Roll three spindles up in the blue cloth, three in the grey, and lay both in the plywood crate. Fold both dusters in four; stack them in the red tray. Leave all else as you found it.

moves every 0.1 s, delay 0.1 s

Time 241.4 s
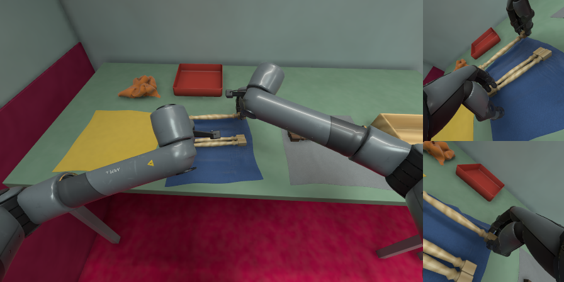C549 R527615382497600500496500600014t516533623i525563625m506564625r487557621e595575294 L482616344500600500508500400049t517486624i526421625m506421625r485421621e404591281 E500549

R498505475e512501490 L489503481
R499506476 L489504482
R499507477 L490505482
R499508481 L492505483
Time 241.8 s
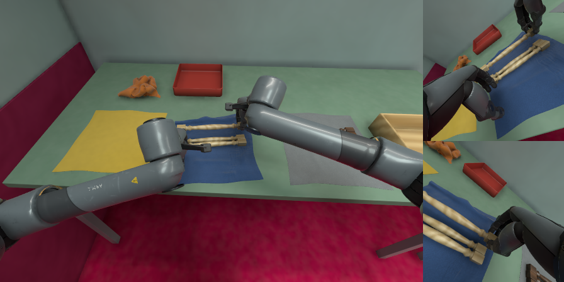C549 R526617371497600500496500600014t516533623i525563625m506564625r487557621e600576289 L477618336500600500508500400049t517486624i526421625m506421625r485421621e398592275 E500549

R498509485 L494505486
R499507490 L496505490
R500505495 L497504494
hold
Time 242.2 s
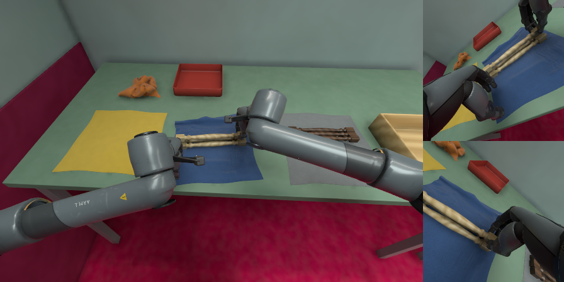C549 R526620364497600500495500600014t516533623i525563625m506564625r487557621e603578286 L474620330500600500508500400049t517486624i526421625m506421625r485421621e394592269 E500549

R500500499
hold
hold
R500500500
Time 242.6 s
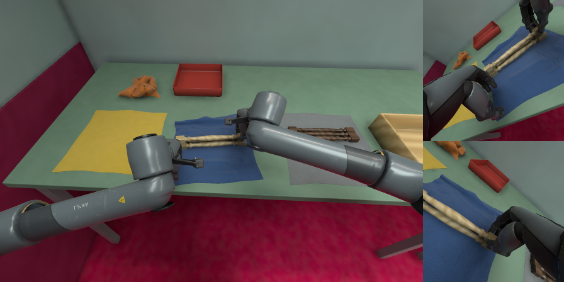C549 R526621363497600500495500600014t516533623i525563625m506564625r487557621e603578285 L474620329500600500508500400049t517486624i526421625m506421625r485421621e394592269 E500549

R500501500
R500502500
R500502500 L500500499
R500502500
hold
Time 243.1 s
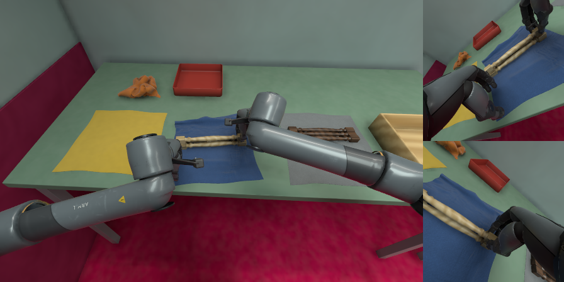C549 R526622363497600500495500600014t516533623i525563625m506564625r487557621e603578285 L474620329500600500508500400049t517486624i526421625m506421625r485421621e394592269 E500549

R500501500
R500501500
R500501500
R500501500
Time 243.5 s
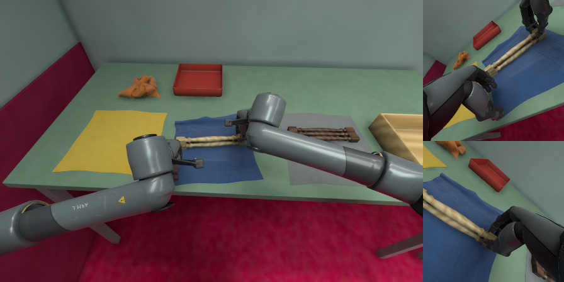C549 R526622364497600500495500600014t516533623i525563625m506564625r487557621e603579285 L474621329500600500508500400049t517486624i526421625m506421625r485421621e394592269 E500549

R500501500
R500502500
hold
R500499500
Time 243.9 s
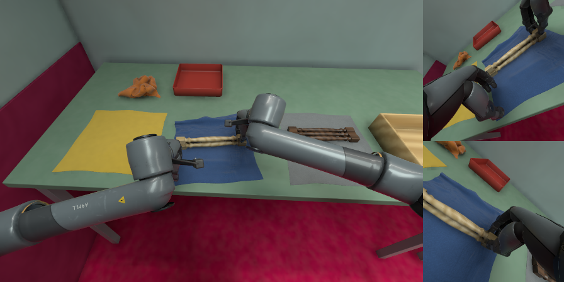C549 R526623364497600500495500600014t516533623i525563625m506564625r487557621e603579285 L474621329500600500508500400049t517486624i526421625m506421625r485421621e394592269 E500549

hold
R500500500
hold
hold
hold
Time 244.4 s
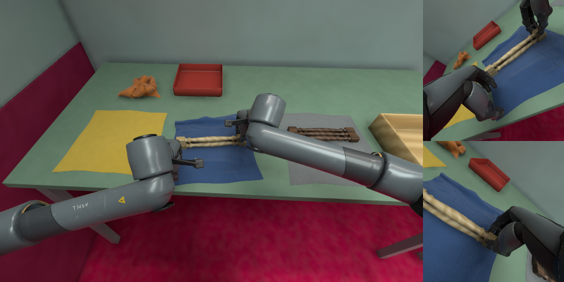C549 R526623364497600500495500600014t516533623i525563625m506564625r487557621e603579285 L474621329500600500508500400049t517486624i526421625m506421625r485421621e394592269 E500549

Rt501515495i499491497m500494498
Rt500504499i500498499m500498499
Rt500499500i500501500m500501500r500501500
Rt500499500i500502500m500501500r500502500
Rt500499500i500502500m500502500r500503500
